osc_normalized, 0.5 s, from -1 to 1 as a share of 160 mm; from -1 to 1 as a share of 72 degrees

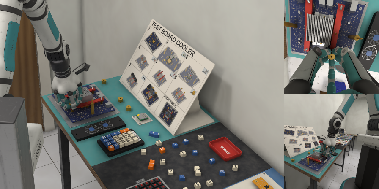R 507 -135 52, 16 -13 -98, -97 18 -18, 15, tips 0 -16 147, 14 -6 147, 9 12 146, -9 12 146, -15 -4 146. Base. Camera -953 -409 1085, 83 1 -56, 3 -100 4

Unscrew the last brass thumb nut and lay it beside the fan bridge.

[0.000, 0.003, 0.064, 0.000, 0.000, 0.000, 0.99, 0.000, -0.013, 0.013, 0.019, 0.000, 0.013, 0.012, 0.019, 0.012, -0.013, 0.018, 0.019, -0.013, -0.007, 0.013, 0.000, 0.000, 0.000]
